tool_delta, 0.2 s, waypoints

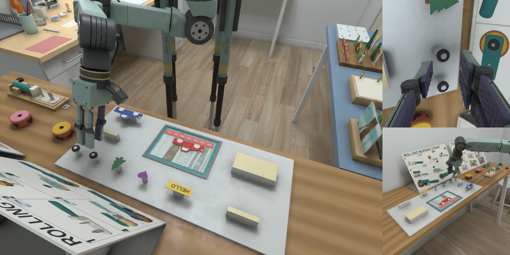R -244 408 387, -19 92 -35, -35 -40 -85, 33. Base. Camera 496, 1 69 72, 100 -2 0

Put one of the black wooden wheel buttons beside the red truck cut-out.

R501503512514501500500
